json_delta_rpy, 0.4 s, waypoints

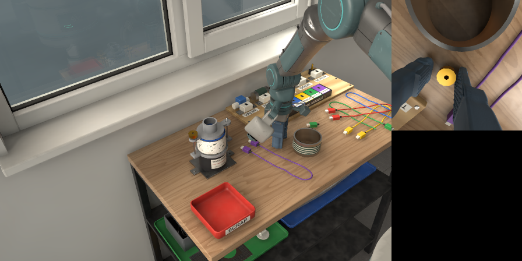R 639 -230 13, -1 1 -100, -49 87 1, 36. Camera 25 460 783, 67 -42 -61, -58 -81 -8

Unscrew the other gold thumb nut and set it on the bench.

{"arm": {"position": {"x": 4.5, "y": 17.7, "z": 75.0}, "rotation": {"roll": 0.0, "pitch": 0.0, "yaw": -17.6}}}
